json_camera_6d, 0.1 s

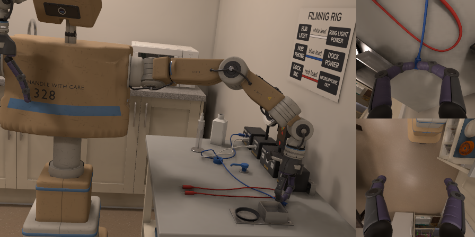R -444 -59 936, -11 96 26, 99 7 15, 126, tips 0 -74 146, 0 74 147. L 321 259 1190, -20 97 15, 61 0 79, 3, tips 0 10 130, 0 -9 130. Base. Camera 533, 11 -96 -26
{"right": {"position": [-0.444, -0.059, 0.936], "rotation": [-0.128, -0.276, 0.953, 0.986, 0.072, 0.153], "gripper": 0.126, "thumb": [0.000, -0.074, 0.146], "index": [0.000, 0.074, 0.147]}, "left": {"position": [0.321, 0.259, 1.190], "rotation": [-0.767, -0.247, 0.592, 0.611, 0.000, 0.791], "gripper": 0.003, "thumb": [0.000, 0.010, 0.130], "index": [0.000, -0.009, 0.130]}, "base": [0.000, 0.000, 0.000]}

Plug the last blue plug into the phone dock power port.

{"right": {"position": [-0.444, -0.059, 0.936], "rotation": [-0.128, -0.277, 0.952, 0.986, 0.072, 0.153], "gripper": 0.126, "thumb": [0.000, -0.074, 0.146], "index": [0.000, 0.074, 0.147]}, "left": {"position": [0.322, 0.260, 1.193], "rotation": [-0.708, -0.260, 0.656, 0.675, 0.022, 0.738], "gripper": 0.000, "thumb": [0.000, 0.008, 0.130], "index": [0.000, -0.004, 0.130]}, "base": [0.000, 0.000, 0.000]}
